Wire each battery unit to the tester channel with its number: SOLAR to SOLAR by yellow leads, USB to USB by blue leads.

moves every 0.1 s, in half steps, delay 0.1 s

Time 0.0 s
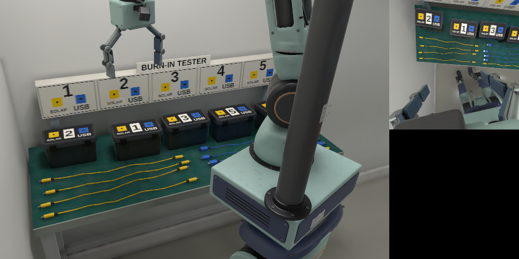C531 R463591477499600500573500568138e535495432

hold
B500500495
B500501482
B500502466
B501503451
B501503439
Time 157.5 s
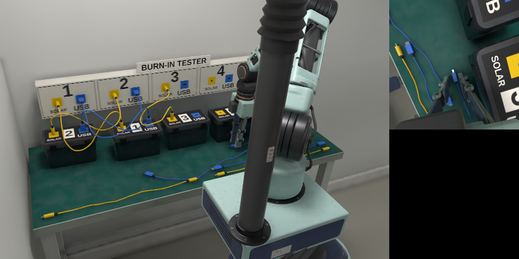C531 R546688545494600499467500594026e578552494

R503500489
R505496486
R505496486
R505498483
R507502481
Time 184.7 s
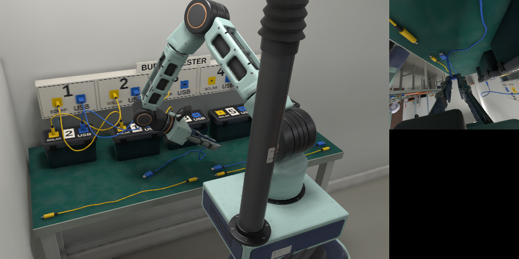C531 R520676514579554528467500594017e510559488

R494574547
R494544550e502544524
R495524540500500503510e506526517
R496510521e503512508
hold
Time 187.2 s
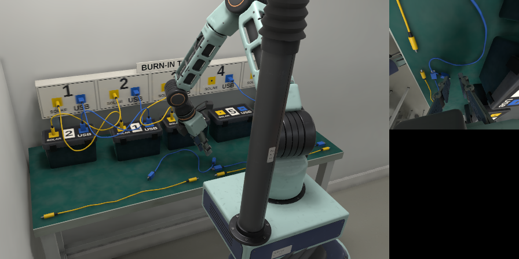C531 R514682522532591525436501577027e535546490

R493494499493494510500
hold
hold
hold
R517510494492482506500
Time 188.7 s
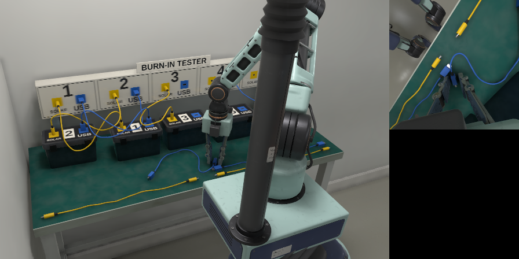C531 R525691519501600503404500527027e571550495

hold
hold
hold
hold
hold
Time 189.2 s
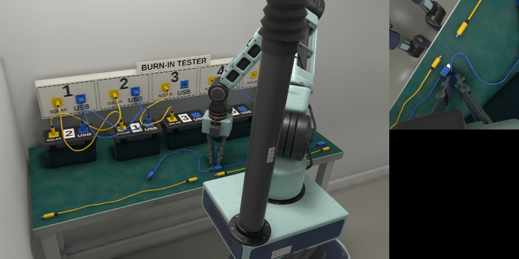C531 R525691519501600503404501526011e571550495

hold
R499500501
R493500513
R489502526
R489502528
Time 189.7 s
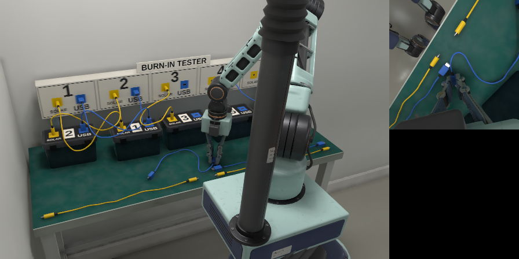C531 R524691520501600503404500526011e570551495

R491502524500500500515
R495502514
hold
hold
R500498500
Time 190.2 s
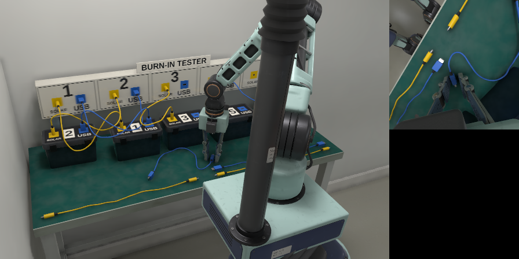C531 R522692524502600502404501526026e570554497

R501490499
R504482499
R508486497
R511494497
R511498497
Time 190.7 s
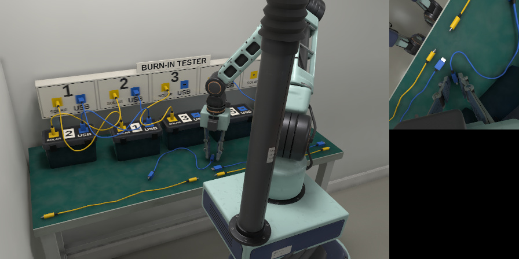C531 R524689524502600503404501526026e571552495

R514496497
R515496495
R517498494
R518502495
R518504495
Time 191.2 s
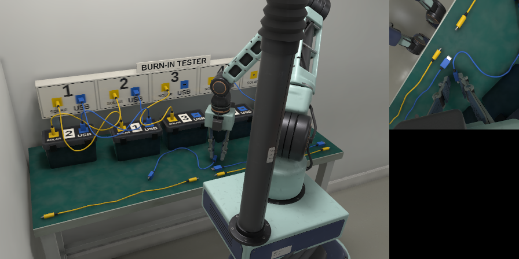C531 R528688523502600503404501526026e574550493

R514504497
R511502497503500500507
R501492496515504493500
R494482492529508487500e413446472
R487484488535508484500e398454474
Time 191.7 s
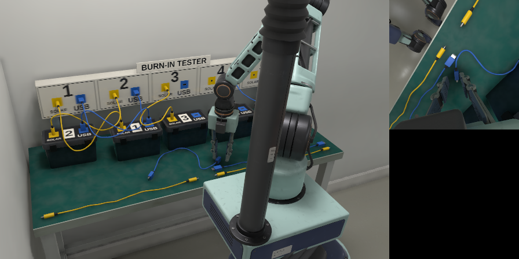C531 R530688522505599510404502528033e571547491

R488494486538508484500e404476488
R487498488539510482500e415504507
R483500489546512481500e416534530
R480502489551514479500
R477502489553514479500
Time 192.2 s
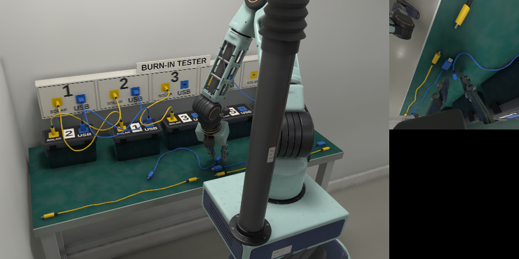C531 R527686518522586546408504538033e547543490

R479502488553514479500
R480504486551512479500
R483502489542510482500
hold
R500500497506502497500
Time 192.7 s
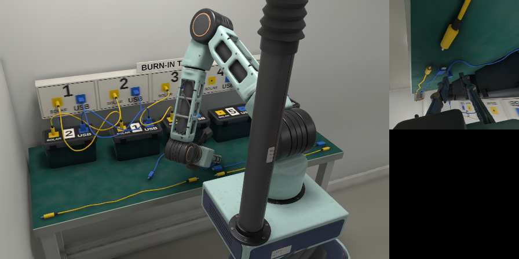C531 R521687515540555573412500548033e513568496

R503500500
hold
R503500503492500503493
R511500508472500515500
R516500512454498525500
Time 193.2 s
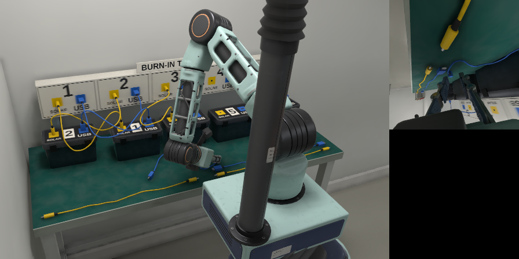C531 R521687515539559571412501548031e513568496

R517498514445498531500e659394482
R516500512443498531500
R514502511444496529500
R510502513445496531500
R507504515450498529500e622500495
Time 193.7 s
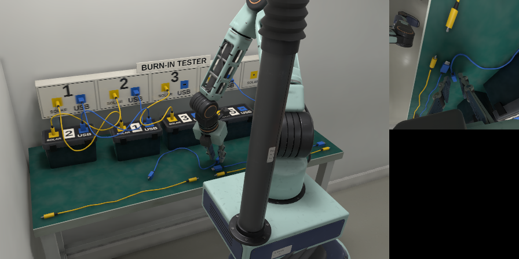C531 R526687518519593532411503546026e548545492

R506506517457498528500e633538517
R506516508469498520500e589542520
R503522503483498512474e537532516
R500518500e510518513
R501508501
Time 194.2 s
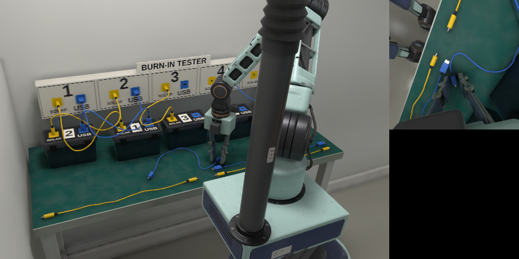C531 R528691521502600503411500545024e573550494

hold
hold
hold
R501500501
R506500511
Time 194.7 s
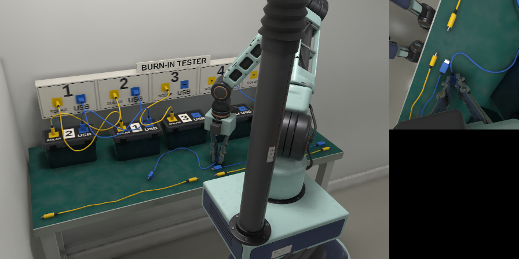C531 R528691521502600503410500545011e573551495

R512502522500500500515
R507502518
hold
R500500500
hold
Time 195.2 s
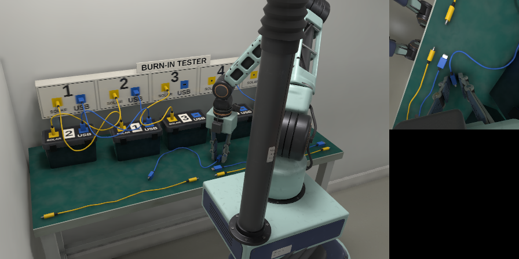C531 R529692525502600503410500545026e575552495

R503490500
R504482499
R507486496
R510494496
R511498494
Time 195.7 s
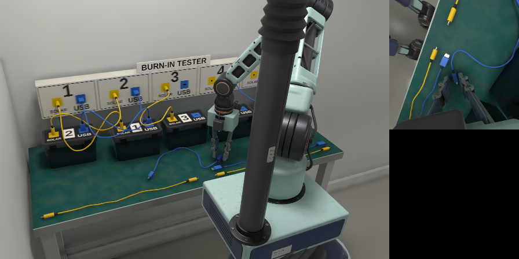C531 R530689524502600504410500545026e576550493

R513496493
R515496493
R515498493
R515502493
R515504493
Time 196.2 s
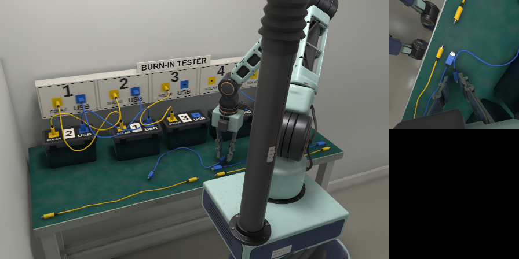C531 R534688522502600503410500545026e578549491

R515504493
R510502493501500499504
R501494493515502490500
R493484490531504480500e392448479
R484482488539506474500e384462485
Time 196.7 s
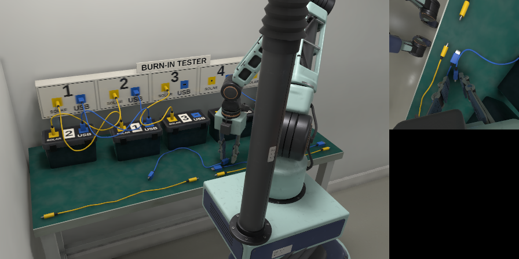C531 R537689521505600508411501545030e574545489

R484490488542506474500e407496507
R483498492542506477500
R480502492548506474500
R477504489556508468500
R473504488559508465500
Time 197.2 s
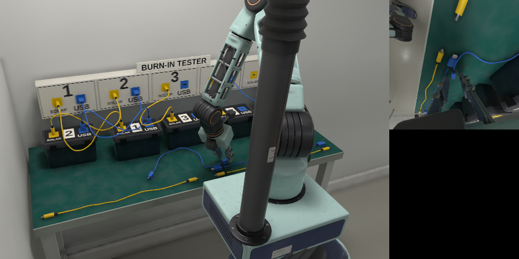C531 R532686517530582548414502551030e548546493

R473504488557508466500
R483502489539506477500
hold
R503500500503502497500
hold
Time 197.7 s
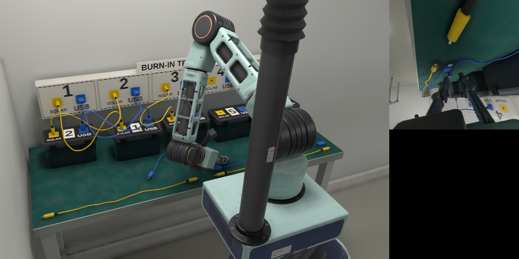C531 R527687515546555570417500555030e515570498

R500500500500500500500
hold
R501500499499500501496
R506500503485504513500e555462506
R513500507465508528500
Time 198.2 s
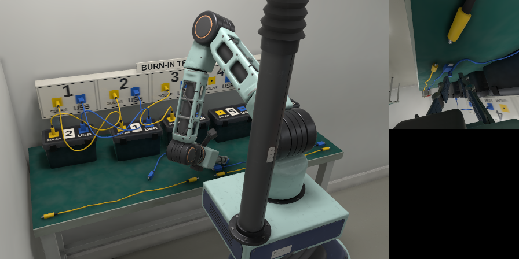C531 R527687514546556569417500555026e515570498

R519498510455512538500
R516498507451512542500
R513500507450512541500
R513500510450512541500e632446458
R510504510453510540500e625478471
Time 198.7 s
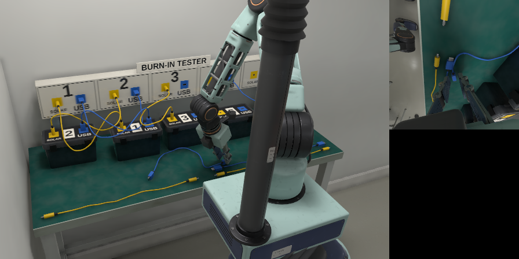C531 R532687517527591533424499565026e550547493

R510506513455510540500e631512488
R506512511467508532500e603532505
R504522507482504519474e560534513
R501520501493502507500e523522511
Re507508504
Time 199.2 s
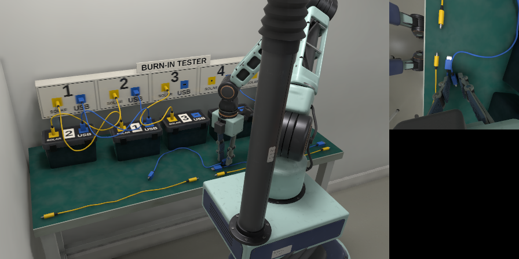C531 R534691519502600502429500570023e577549492

hold
hold
hold
hold
R500502506
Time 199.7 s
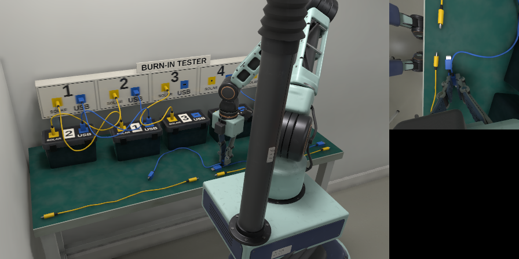C531 R534691519502600502429500571011e578550492

R500502511500500500515
R502502510
R501502504
hold
hold
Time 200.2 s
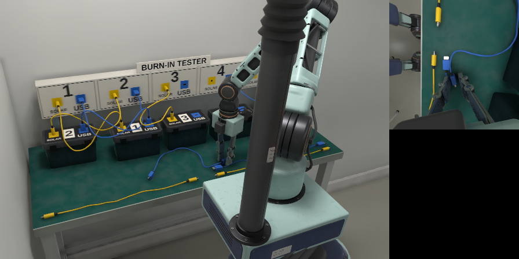C531 R534691521502600502429500571026e579551493

R499492501
R497482503
R494484506
R493492507
R490498510
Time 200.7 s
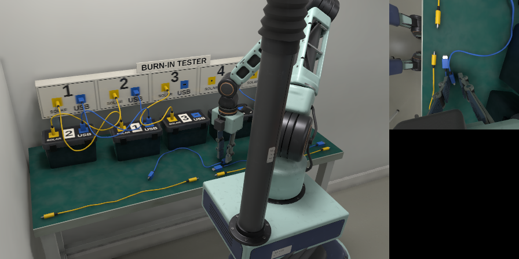C531 R534689521502600502429500571026e579550492

R489496512
R489496512
R488498513
R488502513
R488504513
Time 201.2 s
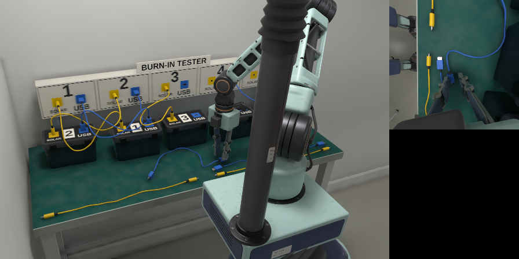C531 R530688525502600502429500571026e578551493

R489504512
R493502507501500499500
R494494497512500487500
R493484487528500471500e398454485
R490484479540498458500e358460486
